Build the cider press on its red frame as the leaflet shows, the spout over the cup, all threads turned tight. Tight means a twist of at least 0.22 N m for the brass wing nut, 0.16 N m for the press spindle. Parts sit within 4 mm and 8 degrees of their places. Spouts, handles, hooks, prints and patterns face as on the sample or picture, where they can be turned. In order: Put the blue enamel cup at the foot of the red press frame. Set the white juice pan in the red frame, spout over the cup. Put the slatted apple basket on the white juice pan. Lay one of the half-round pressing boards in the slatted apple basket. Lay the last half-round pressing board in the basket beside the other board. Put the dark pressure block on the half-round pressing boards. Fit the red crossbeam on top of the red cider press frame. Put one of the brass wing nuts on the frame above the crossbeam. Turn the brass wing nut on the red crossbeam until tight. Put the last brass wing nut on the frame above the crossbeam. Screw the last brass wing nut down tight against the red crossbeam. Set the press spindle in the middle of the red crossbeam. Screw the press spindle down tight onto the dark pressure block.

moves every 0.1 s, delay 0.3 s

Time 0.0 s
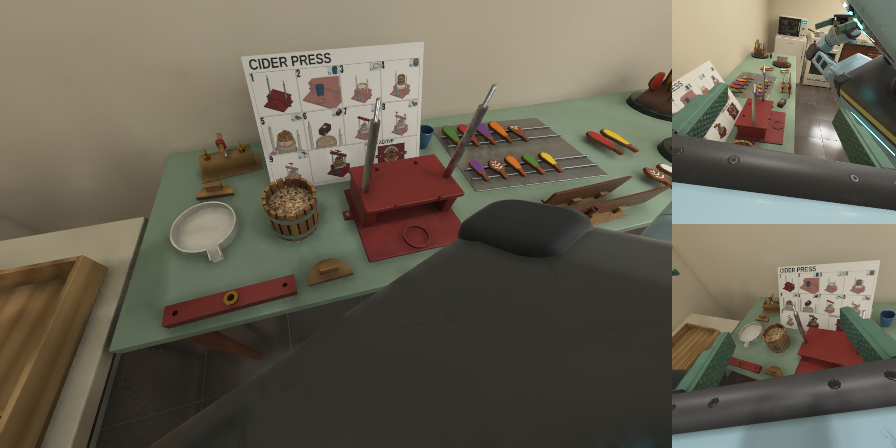C555 R565494286431529567571509570110e632534294 L434501284595507531530512405110e384558222 E468554

hold
R500497500 L500497500
R501491499e501492499 L501490499e501490500
R501483498e501484499 L501481498e502481499
R501476498501500500500e502478497 L501474498501500501500e502474499
R500474499e503477495 L500473499e502472499
R501475499e502478496 L501475500e503474499
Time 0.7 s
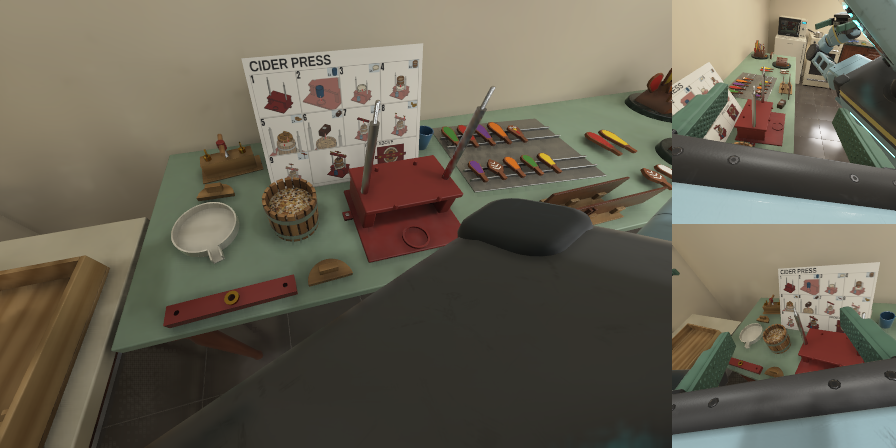C555 R565494287431528567571509570110e632534294 L434500285595507530530512405110e384558223 E468555

R501477500500500501500e501479498 L501477500e503476498
R500480500e500481500 L500480501e503478497
R499482501e500482500 L499483501e503480496
R499485502e499483502 L499486501e504482495
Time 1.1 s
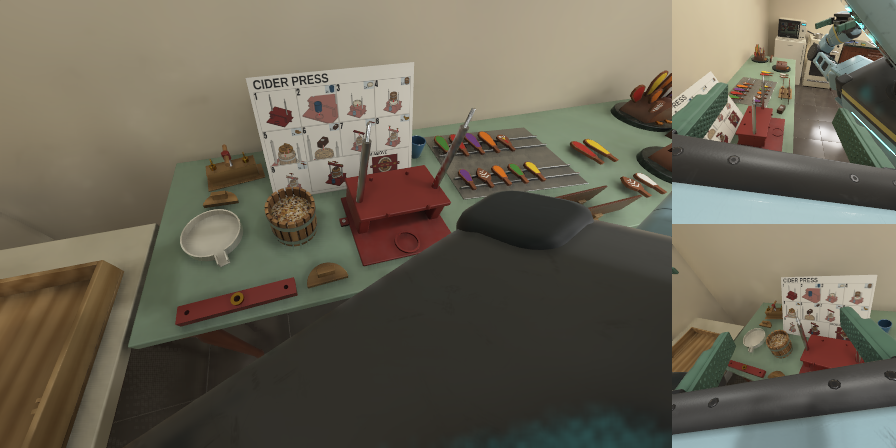C555 R564493289431528567571509570110e631534295 L432499287595507530529513405110e383556225 E468554

R498492503499500499500e496488506 L498494502499500499500e504488494
L498501503
hold
R500500500
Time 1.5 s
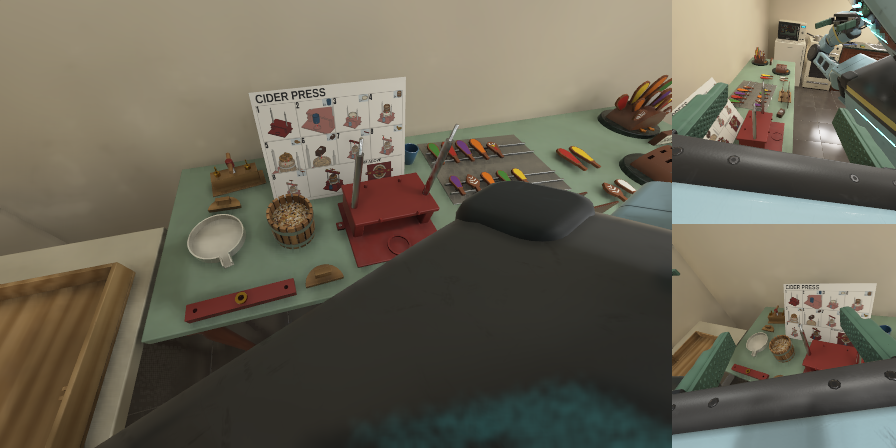C555 R561497294431528567571509570110e628537300 L430502291595507530529512405110e383558227 E468554

hold
hold
E509498
E532494
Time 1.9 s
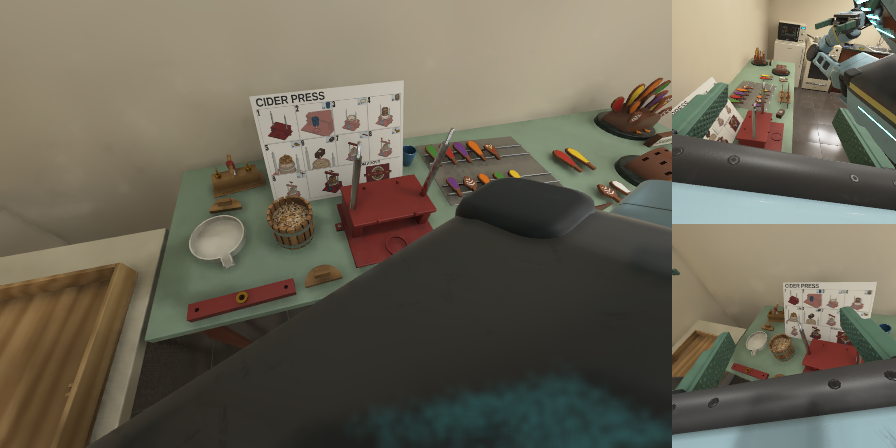C555 R560497294431529567571509570110e628537301 L429504292595507530529512405110e383559227 E468554

E564487
E592482
E605479
E596481
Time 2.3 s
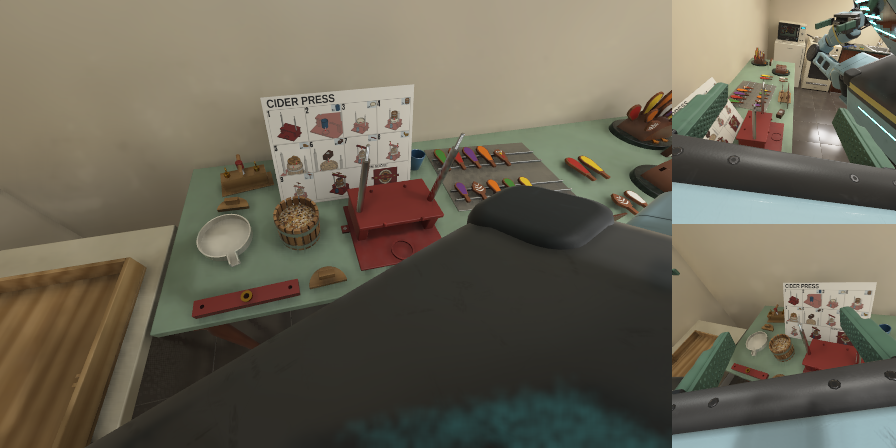C553 R567498287439529574578509562110e635537286 L436504299598507520519512403110e383559239 E474553

E567486
hold
hold
hold
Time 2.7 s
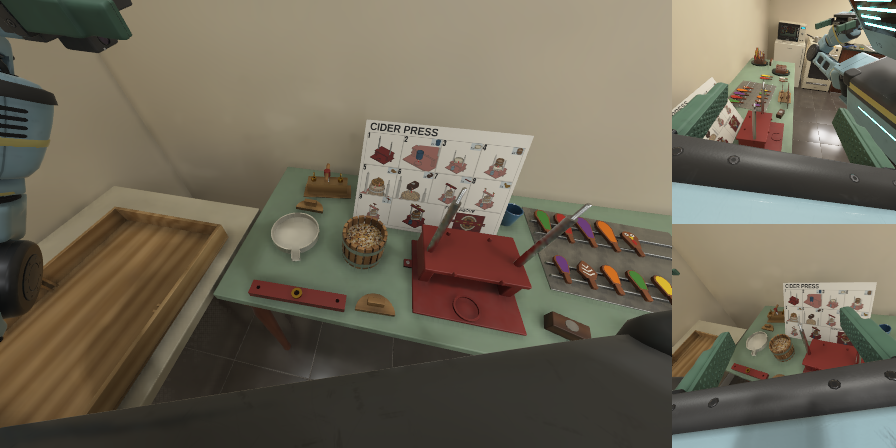C549 R586500253475529592597509524110e647539224 L472506318597507478477512403110e398561286 E498548

hold
hold
hold
hold
B500498499
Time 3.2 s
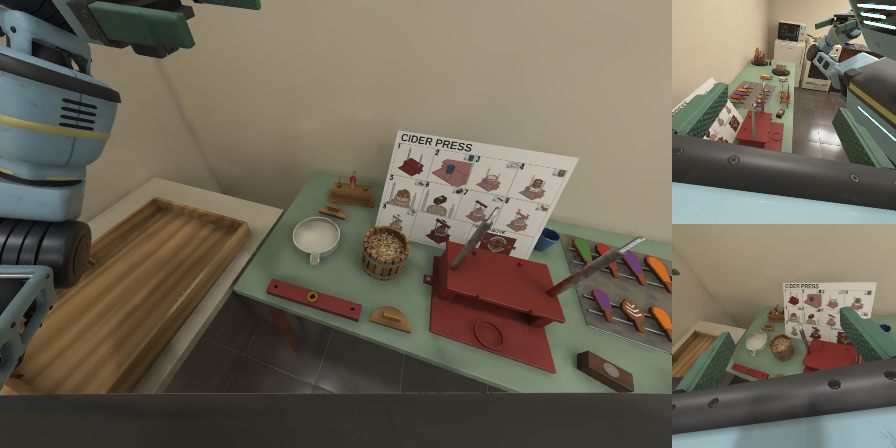C548 R586500250477529593597509521110e647540220 L474506319597507475474512404110e400561289 E500548

B500494495
B500489490
B501484485
B501479481
L502500500 B500474478
B500471475
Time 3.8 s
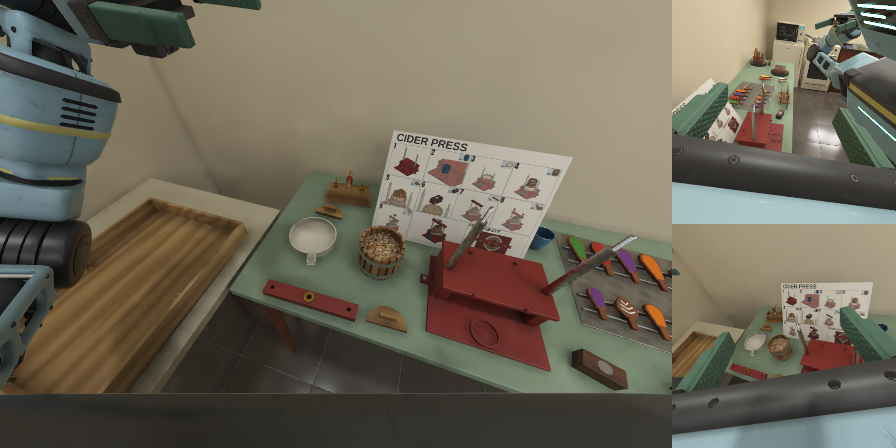C548 R586500250478529593597509521110e649540219 L474506319597507475474512404110e402561289 E500548

B500468472
B501466469
B501464468
B500463467
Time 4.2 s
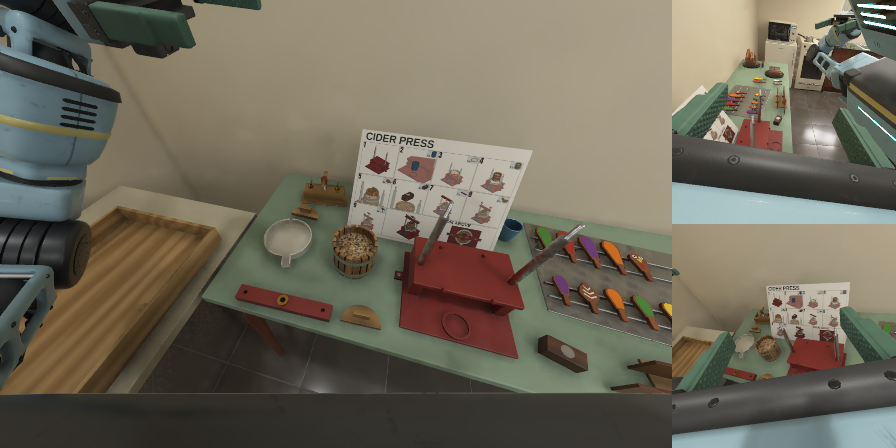C548 R586500250478529593597509521110e649540218 L475506319597507475474512404110e403561290 E500548

B500463468
B500464468
B500465469
B500468471
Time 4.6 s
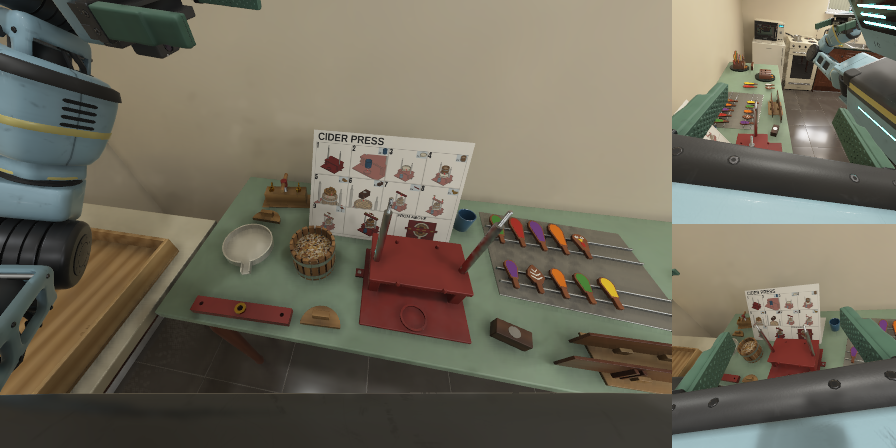C548 R586500250477529593597509521110e649539218 L475506319597507475474511404110e403561290 E500548

B501471474
B501474477
B501478481
B500483485
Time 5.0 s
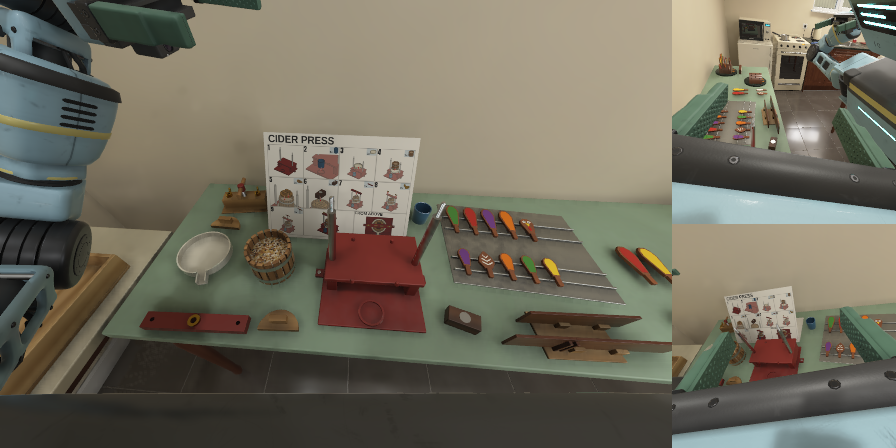C548 R586500250477529593597509521110e648540218 L475506319597507475474512404110e402561289 E500548

B500488489
B500493494
hold
hold
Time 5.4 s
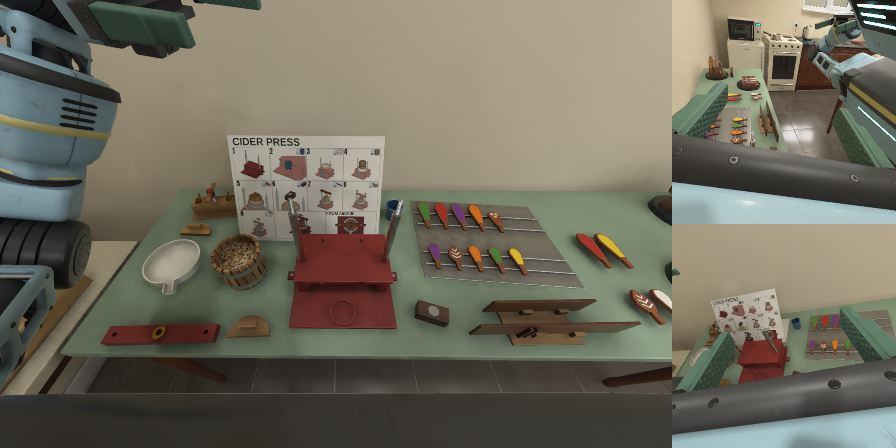C548 R586500250477529593597509521110e647540219 L475506319597507475474512404110e400561289 E500548

hold
hold
hold
R500504510499496499466 L495507507498498503460
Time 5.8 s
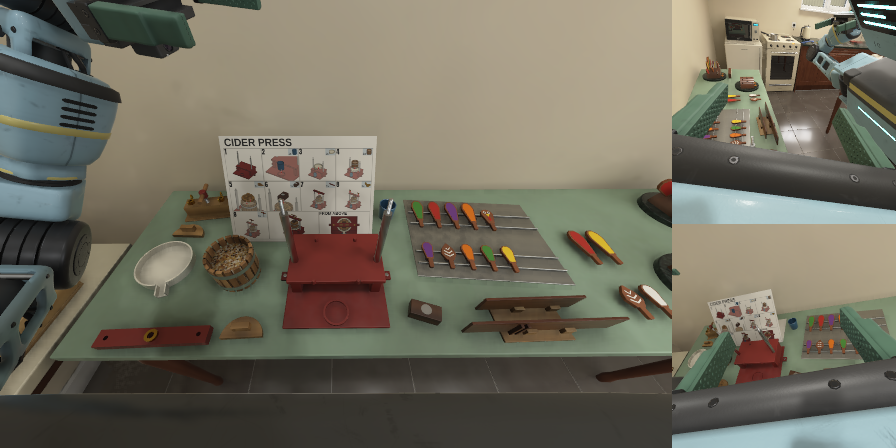C548 R586500250477529593597509521110e647540220 L475506319597507475474512404110e400561288 E500548

R498509521498492498500 L488515514496495507460
R496514534497487497500 L480524522494493511460
R495517542496484496500 L475531525493490514460
R495520546496482496500e489537537 L472538524492488516460
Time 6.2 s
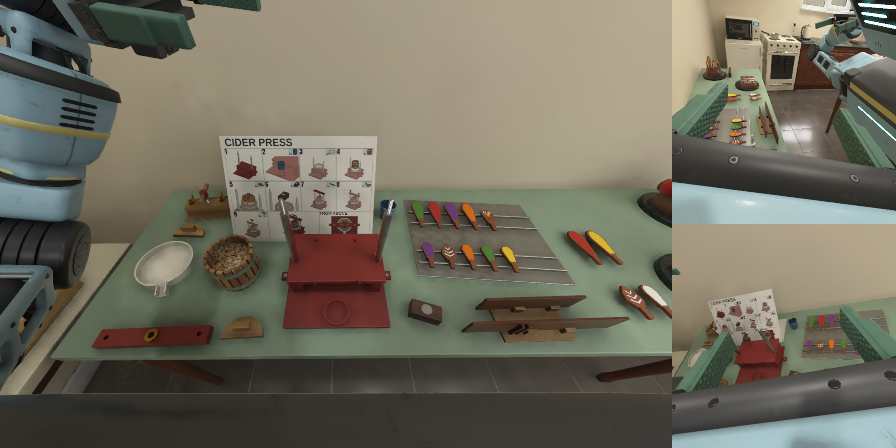C548 R586501253474529592597508525102e647543225 L473508321597509477476509403102e398561288 E500548

R494522547497482496500e489539523 L469542519491486517460
R493524547497483496500e490536514 L468545513491485517473
R493526546497484496500e488529513 L468547507491485516500
R492528545497486496500e488527513 L469548502492484515500
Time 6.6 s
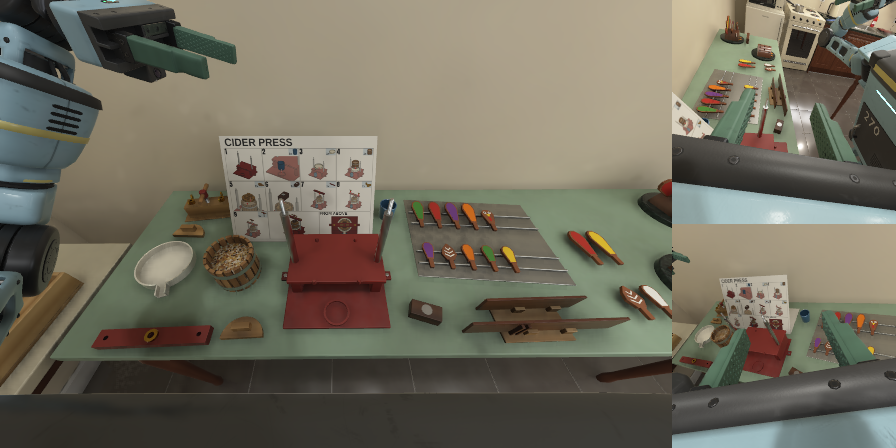C548 R584508271455536581588505547076e643558240 L462522330596528489491494401044e389559282 E500548

R491531544497488495500e488522513 L469548497493484514500
R490533543496490495500e489518512 L470548494493483513500
R490534541496492495500e490515510 L470547492493483512500
R490536540496494495500e491513509 L470548492493483512500
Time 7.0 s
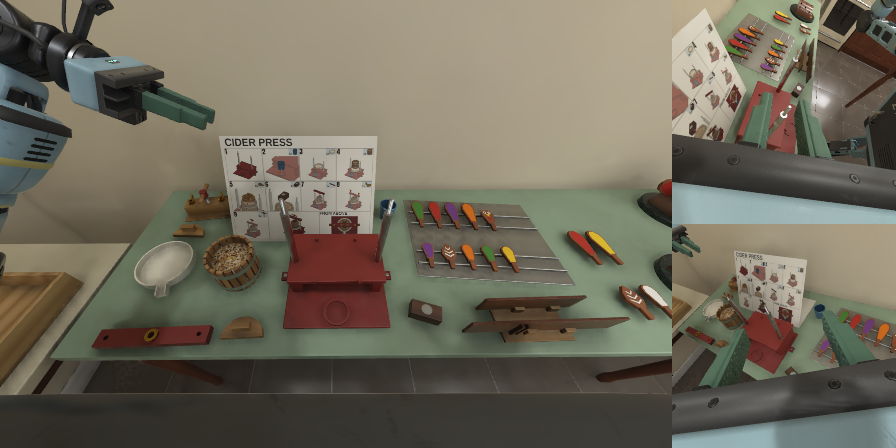C548 R580520290440543567575503566076e638570246 L448543333587549506517482403024e377562270 E500548

R489538538495496495500e491511509 L470548492494483511500
R488539537495498494500e491509510 L470547492495482511500
R487540535495499493500 L470546491496481511500
R487541535495500493500 L470547491496481510500
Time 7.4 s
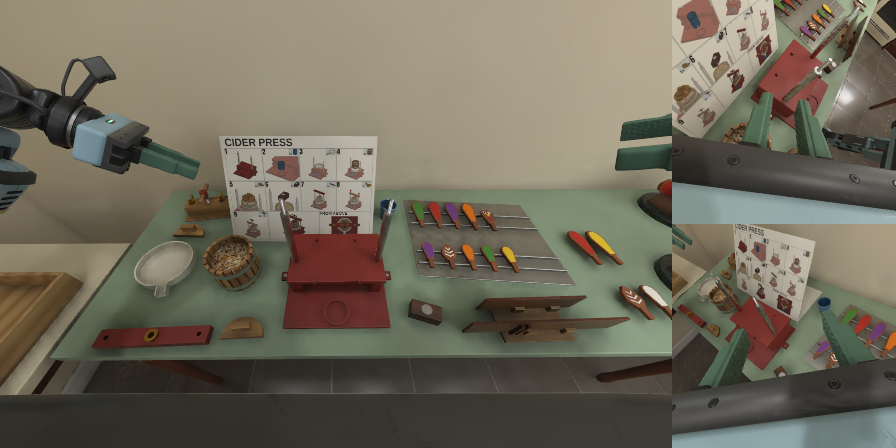C548 R575535308436552557567502574076e633576250 L435563329573565521544478413024e366563254 E500548

R487541534495500494500 L469547492496480509500
R487542534495500494500 L469547492497480509500
R487541534495500493500 L469546491498480509500
R488541534495500493500e481509519 L469546491499480508500
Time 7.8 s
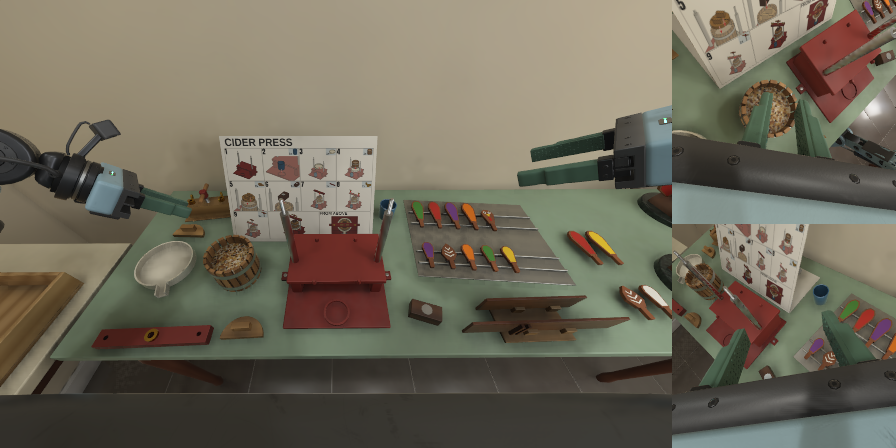C548 R569553323440562551565501576076e629579255 L422584325555576535570482431024e358559238 E500548

R488541534495500493500 L468545491500480508500
R487541534495501494500 L469545492501480507500
R487540534495501494500 L472544493501481506500
R488541534495500493500 L479540498501485505500
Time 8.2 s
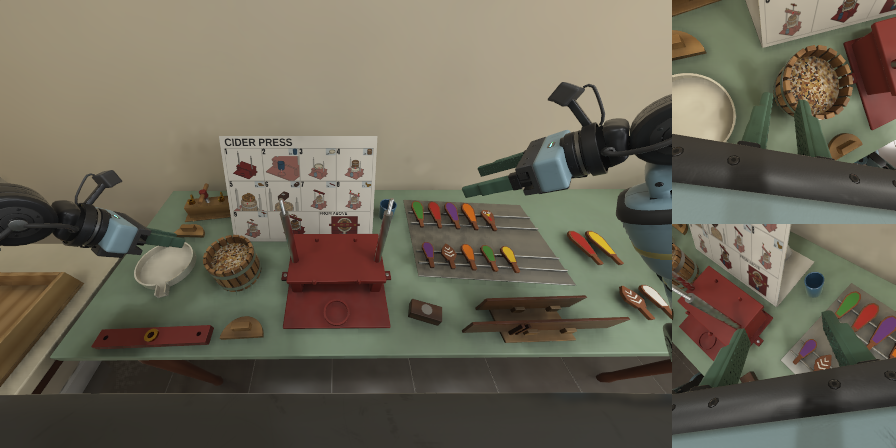C548 R562571338445571545564501577076e621583263 L409604322532583546589490455024e355552228 E500548

R488540535495500493500 L486536505501489504500
R488541535495500494500 L494528509
R488541534495500494500 L499519508500498501500
R488540533495500494500 L500509505
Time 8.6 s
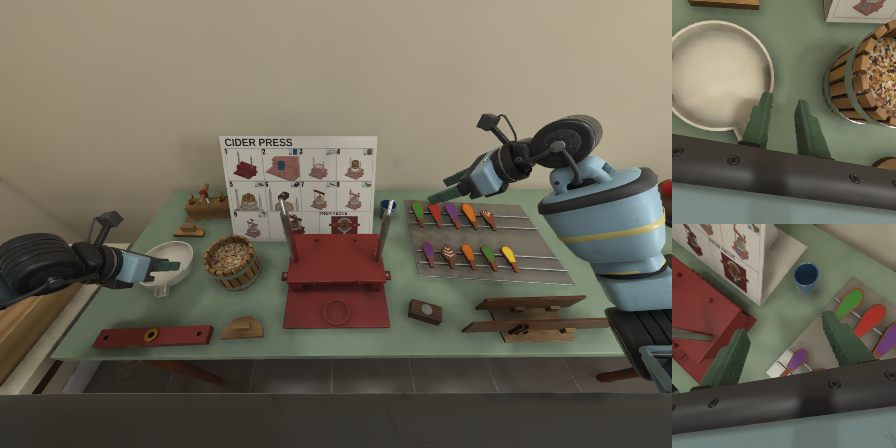C548 R556588352453579539564500577076e611584272 L398622320513584553598499478024e356556227 E500548

R488539532496501494500
R488537528497501495500
R489534522498501497500
R491526515499501498500
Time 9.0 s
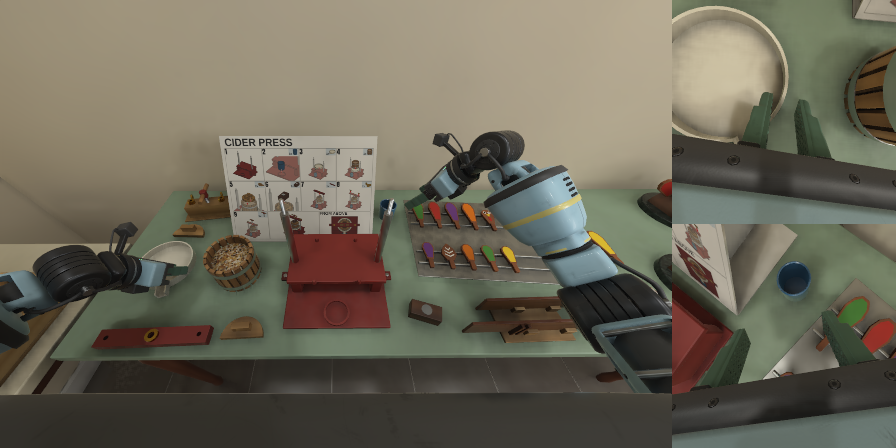C548 R550606366460586532563501578076e598583282 L397629322510584553598500481024e357560229 E500548

R494518509
R498508504
R500503501
hold
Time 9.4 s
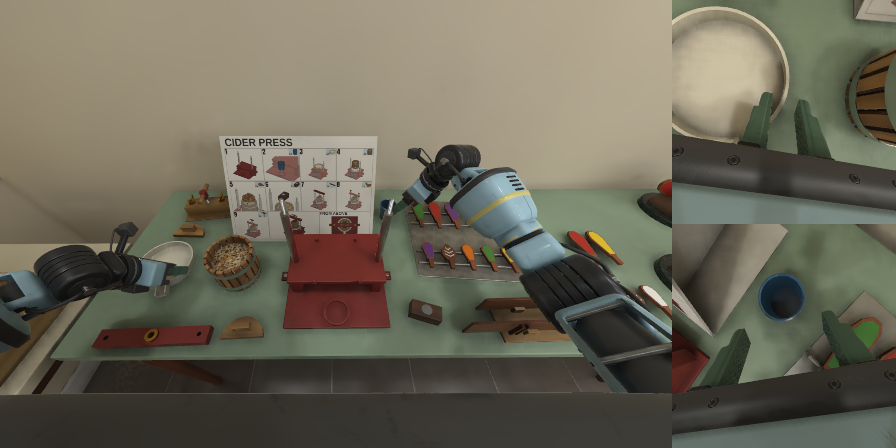C548 R545619375464589529563500577076e589583286 L397629322510584553598500481024e357560228 E500548

hold
R495499504 L501507506
R491499508 L503513511
R489504509 L504515512
